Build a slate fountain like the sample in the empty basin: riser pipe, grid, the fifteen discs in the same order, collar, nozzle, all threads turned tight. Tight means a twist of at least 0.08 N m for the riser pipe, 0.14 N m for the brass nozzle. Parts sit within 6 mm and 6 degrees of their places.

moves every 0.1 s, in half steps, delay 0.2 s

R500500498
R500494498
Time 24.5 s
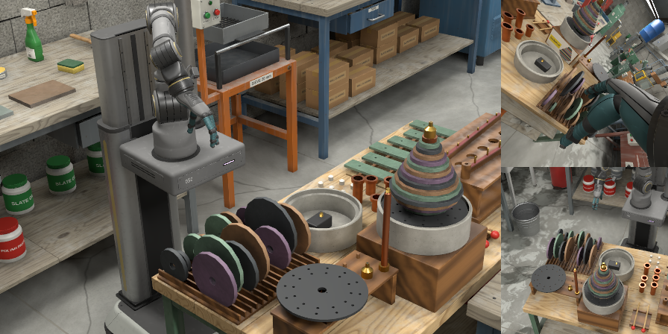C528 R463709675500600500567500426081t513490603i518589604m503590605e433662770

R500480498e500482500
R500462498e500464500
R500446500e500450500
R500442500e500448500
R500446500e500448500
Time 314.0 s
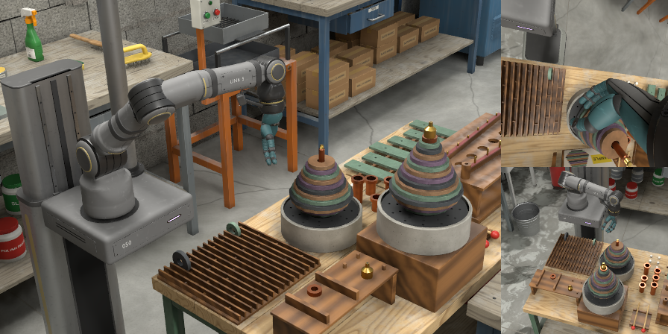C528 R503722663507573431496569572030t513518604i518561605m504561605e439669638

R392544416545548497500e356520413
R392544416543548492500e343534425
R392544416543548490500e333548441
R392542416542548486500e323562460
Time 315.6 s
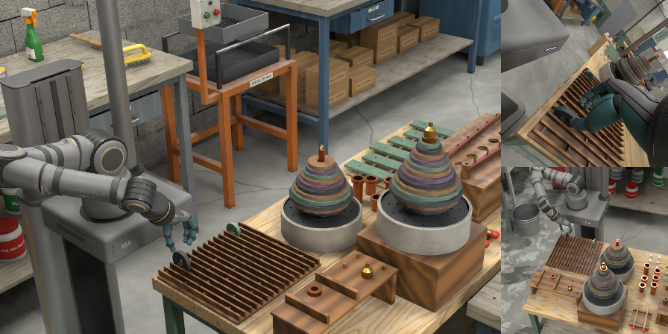C528 R449755625500600500568500573030t513518604i518561605m504561605e358697620

hold
hold
R502500500
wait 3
R500514500t500503500i500497500m500498500
R500528498t500505500i500495500m500495500
R500536498t500505500i500495500
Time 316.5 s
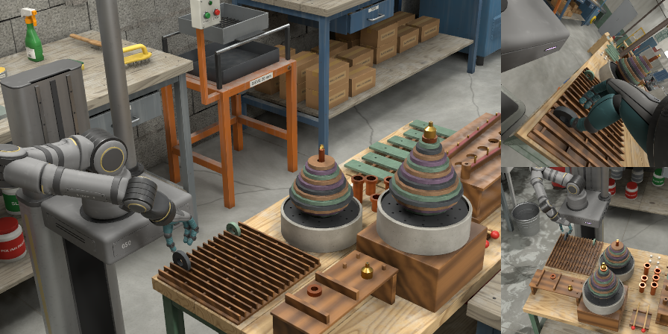C528 R449755625500600500568500573030t513518604i518561605m504561605e358697620

R500534498t500505500i500495500m500495500
R502524500t500504500i500495500m500495500
Rt500504500i500495500m500495500
Rt500504500i500495500m500495500
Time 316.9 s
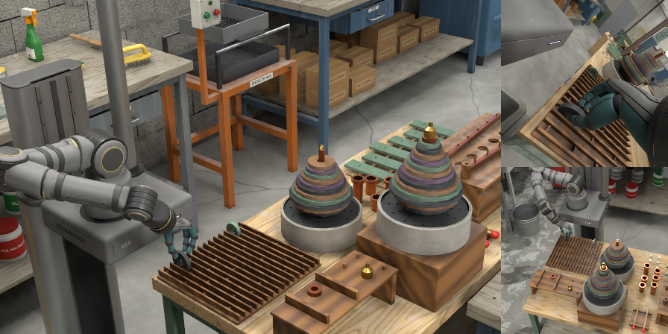C528 R449761625500600500568500573019t513523604i518555605m504555605e358699619

R500500500t500504500i500494500m500495500
Rt500504500i500494500m500495500
Rt500501500i500494500m500495500
Rt500504499i500497499m500499500
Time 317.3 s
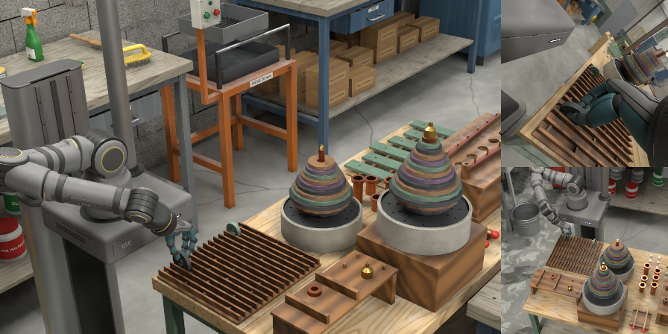C528 R449762625500600500568500573009t513527605i518549606m504549605e359699618

Rt501511496i499494497m500498498
Rt502518493i499491495m500497497
Rt502519493i499490495m500495497
Ri500488496
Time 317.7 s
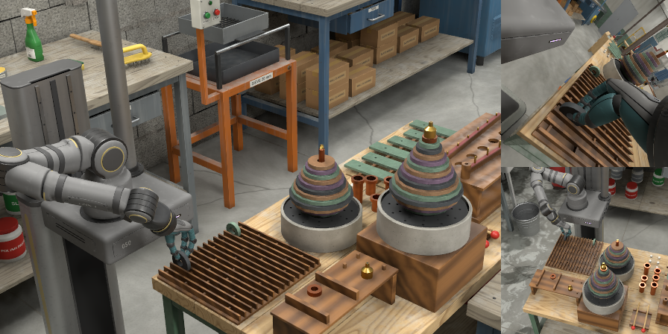C528 R449762625500600500568500573007t513528604i517547606m504548605e359699618

R500496498t501516494i500488495
R500480498e494504503
R504462500
R519448514491490507500
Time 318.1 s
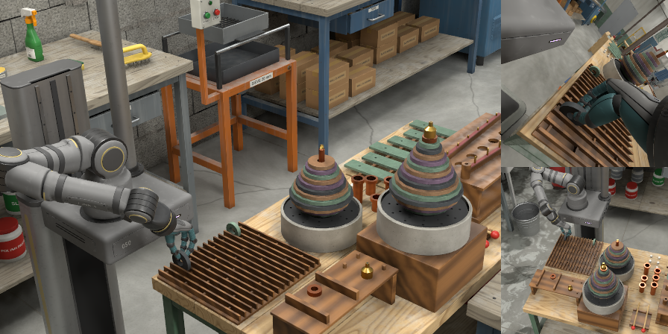C528 R449762625500600500568500573006t513529604i519547605m503548605e359699619

R539444528482480514500
R562442545471468523500
R575442556463460526500
R582442565455454528500
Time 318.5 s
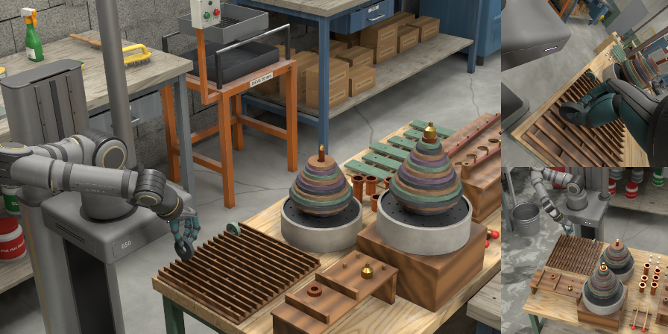C528 R453753628495600493563508577006t513529604i519547605m503548605e362695617

R583442569451452525500
R583440569450452521500
R583440569448452517500
R581442569448452513500
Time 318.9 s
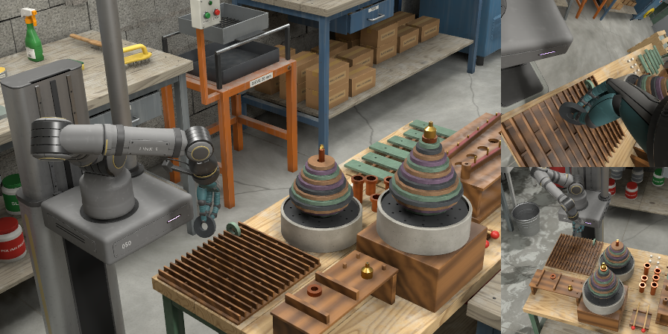C528 R467743637485592464536539585006t513529604i519547605m503548605e388678613

R581442569447452509500e631452576
R584442567445452504500e620466585
R588442567445452502500t503517494e611476590
R594442564446452498500e601488593
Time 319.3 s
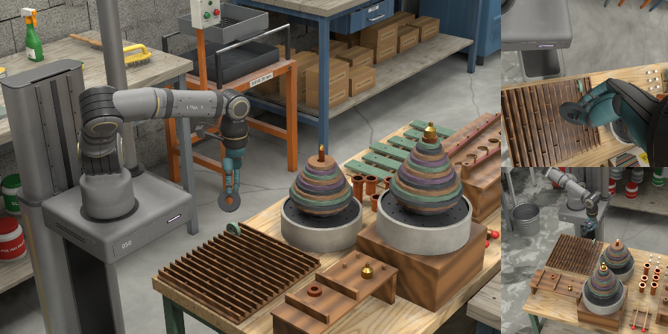C528 R481732648493574434508567574006t513529604i519547605m503548605e414667623

R600444561446452494500e593500590
R607446557449452489500e584512585
R609448552449454487500e574520580
R612452548452454483500e565524575
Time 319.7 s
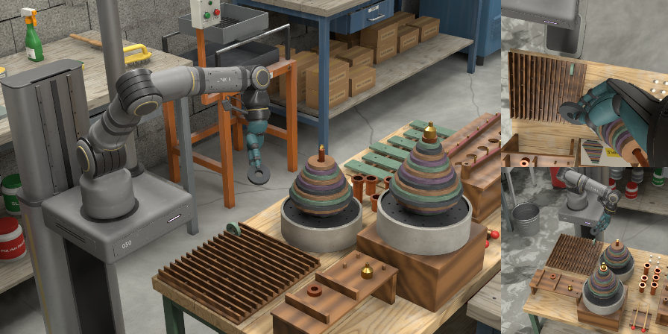C528 R499722658515549414491587548006t513529604i519547605m503548605e433664639

R612454544454456481500e555526568
R609458539458458480500e546526561
R599462534464462480500e537526552
R576482524473472485500e527522535
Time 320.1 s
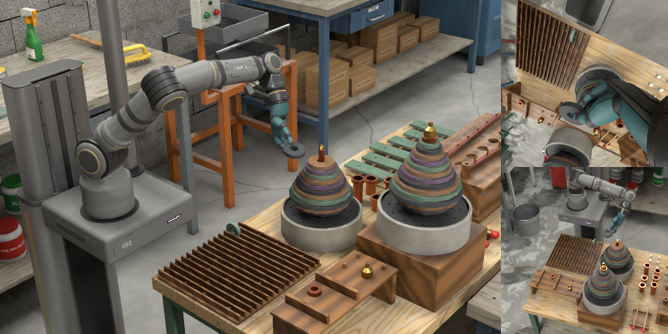C528 R519712667542521411491598519006t513529604i519547605m503548605e445668652

R549504515483480490500e520518520
R523512506
hold
hold
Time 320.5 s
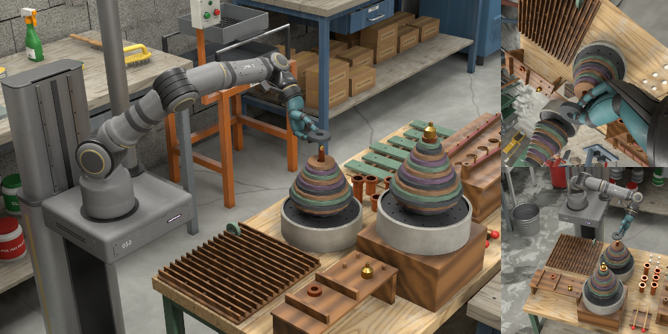C528 R533709671556503417498600502006t513529604i519547605m503548605e450672660

hold
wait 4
R498498496
hold
hold
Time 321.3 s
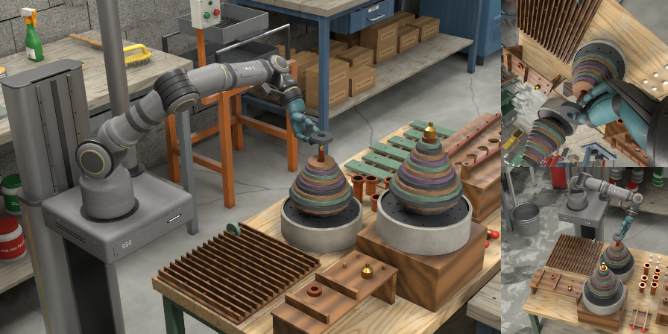C528 R533709672557502418498600502006t513529604i519547605m503548605e451673660

hold
R498512498498500498500
R500524498
R500530498
R500528498
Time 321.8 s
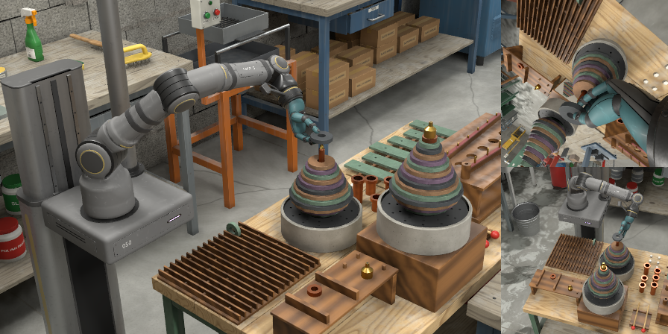C528 R533710671557502418499600502006t513529604i519547605m503548605e451672660

R498522498508500505500
R498514498517500510500t503517494i498488495m501493497
R498508498526500517500
R500508498530500519500
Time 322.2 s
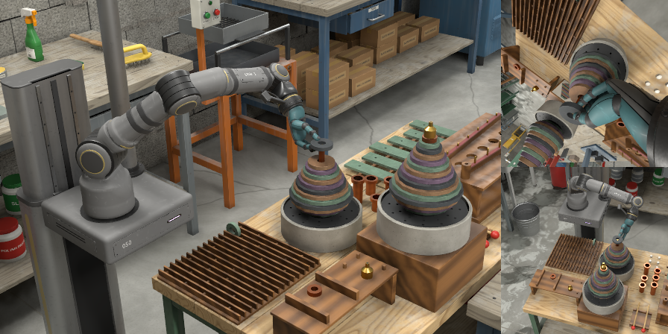C528 R533715672557502418499600502006t513529604i519547605m503548605e452674660

R500508496532500521500
R500506496532502521500m500495498
R500502496526502517500
R500500496521500512500e507514487
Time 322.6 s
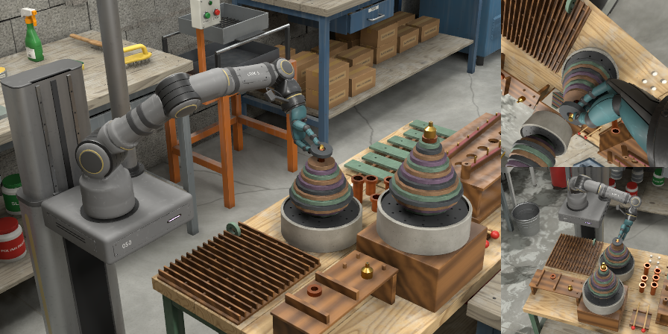C528 R533717672556522420488598519006t514529604i518547605m504547605e452675657

hold
hold
hold
hold
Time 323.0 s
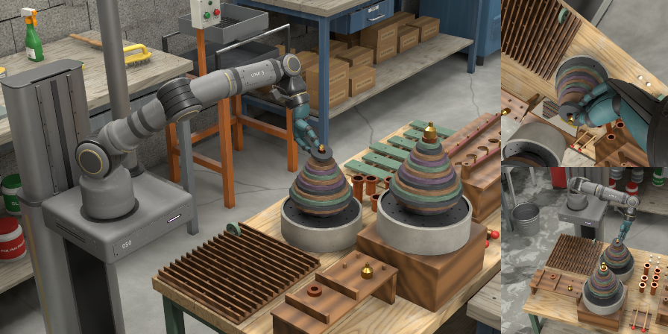C528 R533718671553537424480593532006t514529604i518547605m504548605e453677655

R498498498t501509498i499494498m500497499
Rt500499500i500499500m500499500
R498496498i500501500m500501500
Rt500498500i500501500m500502500
R498494500t500498500i500502500m500502500
R498494502t500497500i500502500m500503500
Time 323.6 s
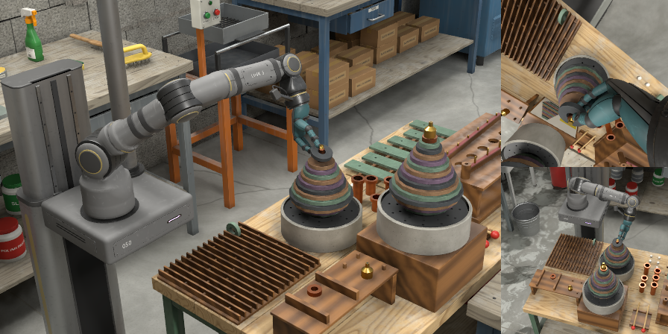C528 R533718672553538424480593532009t513527605i518549606m504549606e453677654

R493492509t500492500i500510499m500509499
R486490517t500492500i500513499m500511499
R481488524i499510499m499508500
R481486526500504500500i499503500m499503500
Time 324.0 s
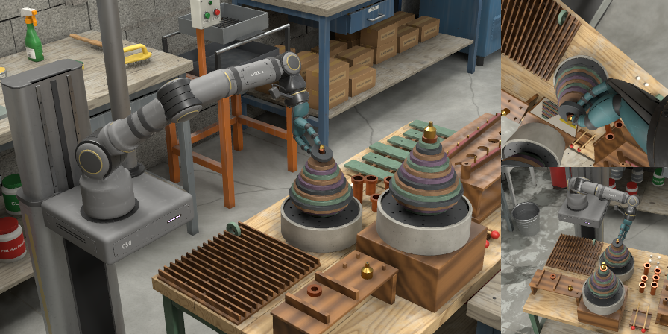C528 R533717673553538424480593532020t513522605i518555605m504555605e453676655

R483474526500512500500
R484462522502522502500
R475470511512534505500
R462488498521542510500
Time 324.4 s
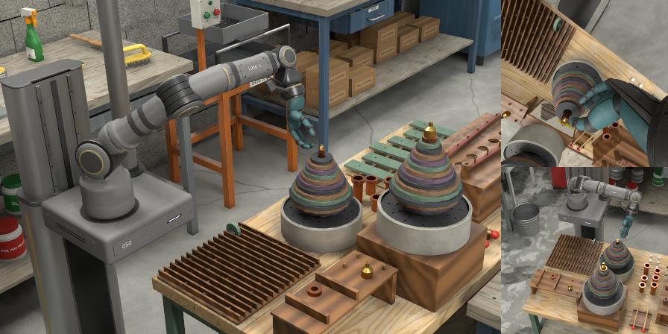C528 R530714677550538422481593532030t513518605i518561605m504561605e452675657

R450516483533546513500
R442534474541548514500
R437546469547550513500e480500420
R435550467547550509500e471500407
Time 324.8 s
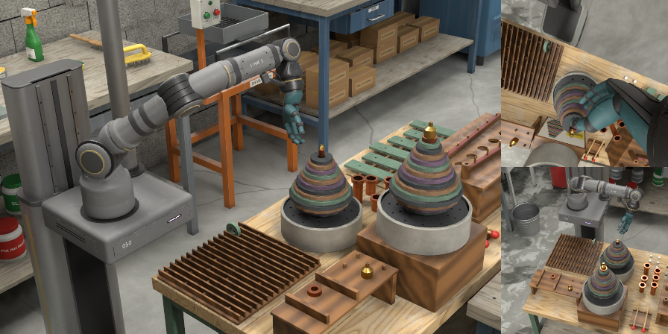C528 R522714677527551419485586549030t513518605i517561605m503561605e453675659

R435552465550550505500
R435552465550550501500
R433552465550550499500
R431552465551550495500
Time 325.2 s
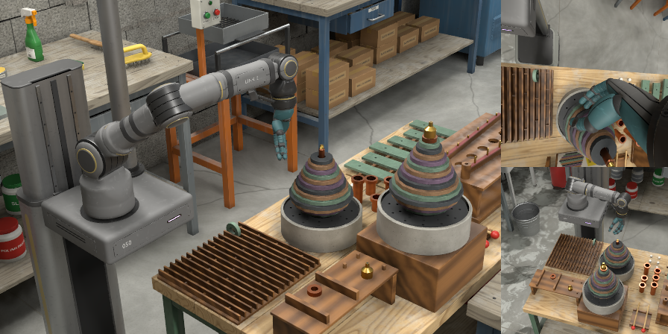C528 R510723672502574432500568574030t513518605i517561605m503561605e448675644

R429552463549550491500
R429554463548550487500e387516404
R429554463546548483500
R429554463546548481500
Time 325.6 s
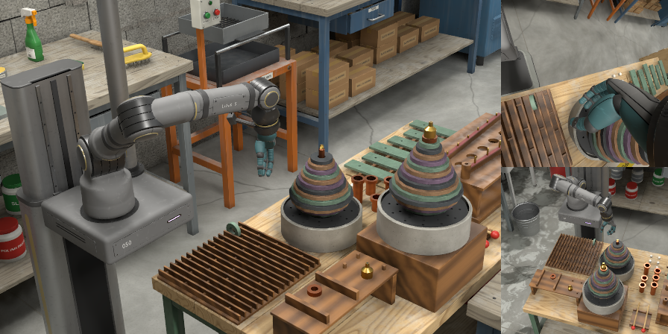C528 R498733667488590459527543586030t513518605i517561605m503561605e434674626

R429552465542548478500
R433554467538544478500
R446562474530536479500
R460570482522526484500
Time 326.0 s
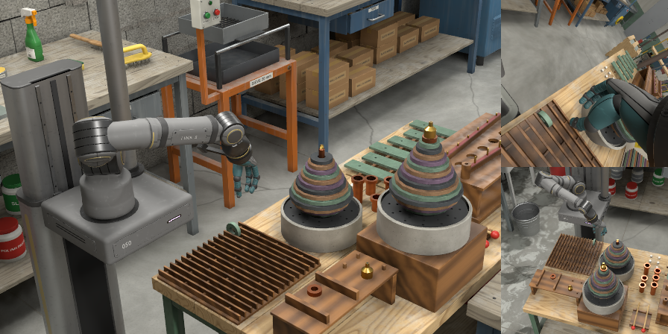C528 R486743662492599487556515582030t513518605i517561605m503561605e411679612

R477568490513516491500
R488558495
R496536498
R500518500
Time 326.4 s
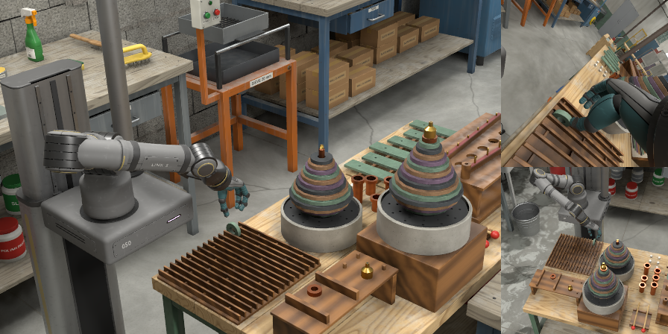C528 R480755659500600501568499573030t513518605i517561605m503561605e395684609

hold
hold
hold
hold
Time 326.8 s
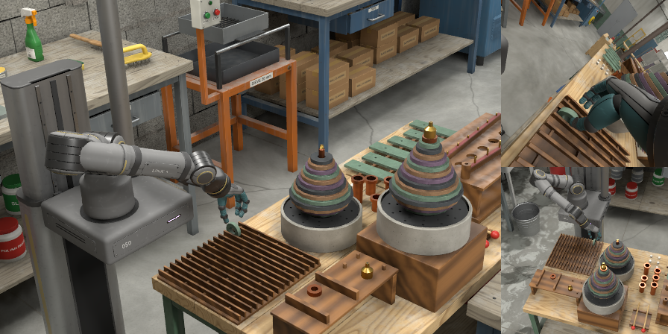C528 R479759660500600501568499573030t513518605i517561605m503561605e396685608

hold
hold
hold
R502500500500500498500
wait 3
R500510498t500504500i500498500m500498500
R500522498t500506500i500496500m500495500
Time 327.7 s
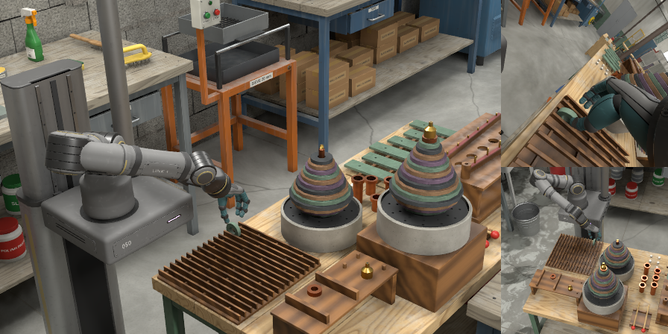C528 R480759660501600501568498573030t513518605i517561605m503561605e396685608

R500530498i500496500
R500530498t499505500i500495500m500495500
Rt499504500i500495500m500495500
R500508500t500504500i500495500m500495500
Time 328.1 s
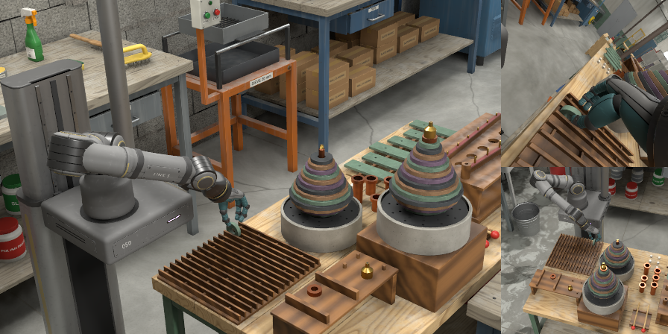C528 R480762659501600501568498573021t513523605i517557605m503556605e398685608

R498502500t500505500i500495500m500495500
Rt500505500i500495500m500495500
Rt500505500i500495500m500495500
Rt500500499i500495500m500499500
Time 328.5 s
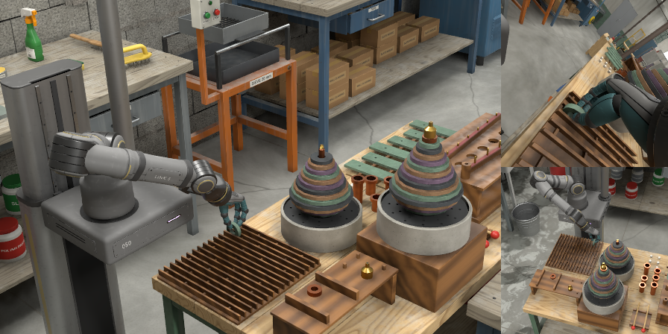C528 R480764660501600501568498573010t513528605i517551605m504551605e399685608

Rt500505498i500498499m500499499
Rt501512496i500495497m500497498
Rt502518494i500492496m500495498
Rt502518494i499490496m500495498
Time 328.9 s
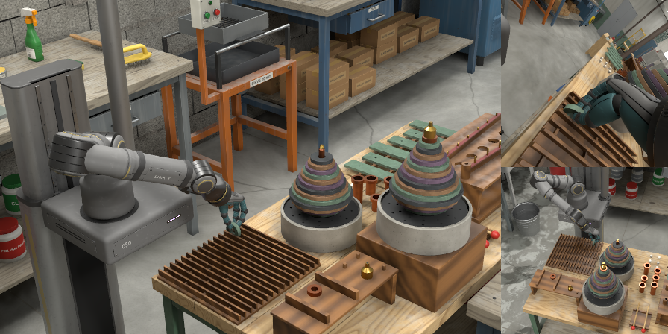C528 R480764660501600501568498573008t512528605i518548606m503549605e399685608

Rt502516494
R500496498m501494497
R500480498e488506497
R504462498
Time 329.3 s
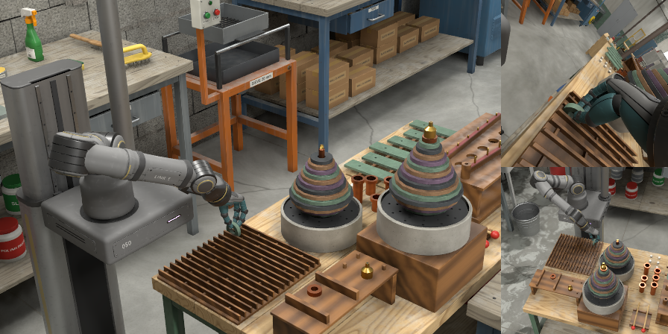C528 R479764660501600501568498573006t513530604i517549605m503549605e399685608

R516446502493492507500
R529440507482480514500
R547434513471468523500
R558428518463460526500
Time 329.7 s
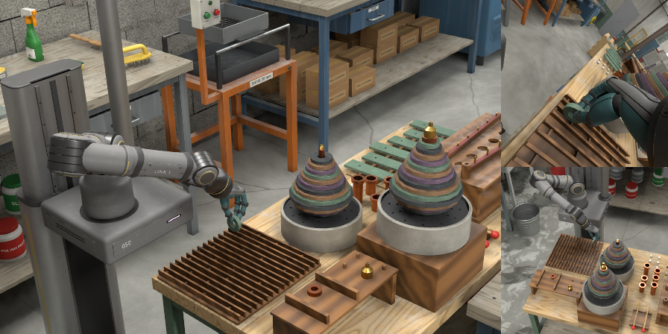C528 R481758659499600499566502575006t513531604i517549605m504549605e398685608

R564424521457456526500
R566424521453454525500
R564424521450454521500
R564426521448454519500
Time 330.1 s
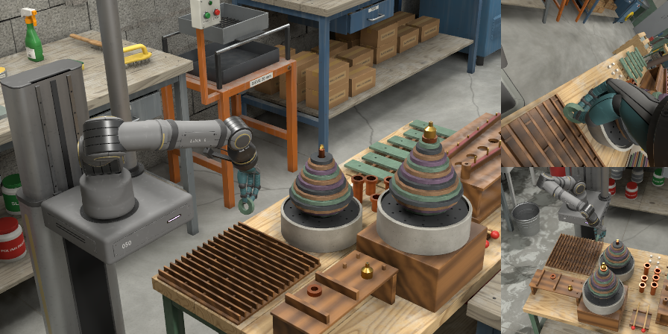C528 R490745662487596475545528585006t513531604i517549605m504549605e416679613

R562424521448454515500
R560426520447454511500
R560428520447452507500
R558432520445452502500
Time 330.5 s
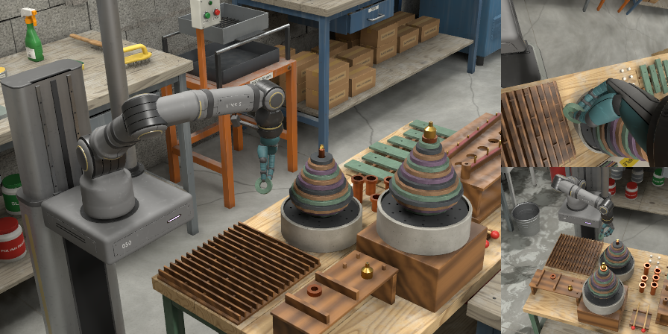C528 R502732664488582443516558580006t513531604i517549605m504549605e436674629

R558438518446454498500
R557444516444454494500
R557450514445454490500t500515494e529506569
R557456514445452486500
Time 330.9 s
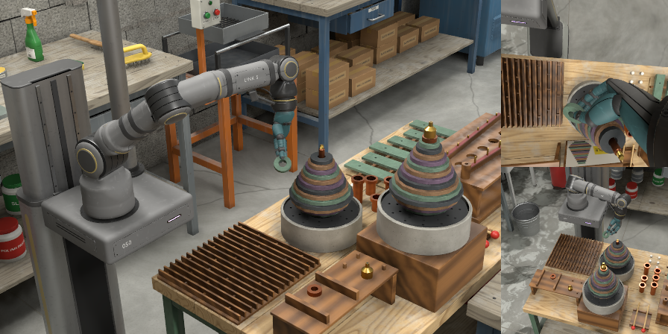C528 R513720667507559419495581559006t513531604i517549605m504549605e447673645

R557464512447452484500
R557468512450452481500
R551472509454456479500
R546478507462462480500
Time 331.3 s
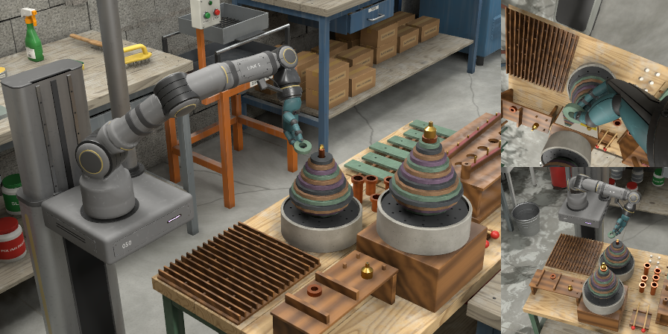C528 R524712669535529411489596527006t512530604i517549605m504549605e451674656

R532494503474472483500
R520510502483482488500
R510514501
hold
